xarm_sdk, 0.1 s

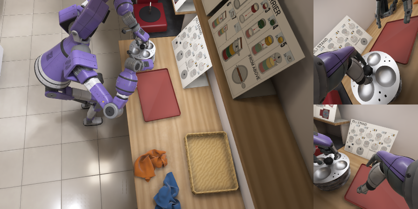R 471 -195 193, -2 40 -91, 100 5 0, 52, tips 14 1 125, 15 92 126, 6 44 74, -10 40 66. L 489 -10 158, -1 1 -100, -82 57 1, 28, tips 15 -17 124, 15 -77 126, 6 -43 74, -10 -40 66. Base. Camera 245 -1101 1551, 16 41 -90, 97 -22 7
right.set_servo_cartesian([470.6, -195.3, 193.2, -179.8, -23.8, 92.9])
right.set_gripper_position(460)
right.move_thumb(14.4, 1.0, 124.5)
right.move_index(15.0, 92.3, 125.5)
right.move_middle(6.0, 43.6, 74.2)
right.move_ring(-10.0, 40.4, 65.7)
left.set_servo_cartesian([489.3, -10.4, 158.0, 179.5, 0.0, -124.5])
left.set_gripper_position(247)
left.move_thumb(15.2, -17.2, 124.3)
left.move_index(15.1, -76.6, 125.7)
left.move_middle(6.1, -43.5, 74.1)
left.move_ring(-9.9, -40.2, 65.6)
base.move(0.0, 0.0, 0.0)

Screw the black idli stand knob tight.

right.set_servo_cartesian([470.6, -195.5, 193.2, -179.8, -23.8, 92.9])
right.set_gripper_position(457)
right.move_thumb(14.7, 1.7, 124.8)
right.move_index(14.8, 92.2, 125.4)
right.move_middle(6.0, 43.7, 74.1)
right.move_ring(-10.0, 40.4, 65.8)
left.set_servo_cartesian([489.8, -11.5, 159.2, 179.7, 0.2, -98.2])
left.set_gripper_position(250)
left.move_thumb(15.3, -16.8, 124.3)
left.move_index(15.3, -76.9, 125.7)
left.move_middle(6.0, -43.5, 74.2)
left.move_ring(-9.9, -40.2, 65.7)
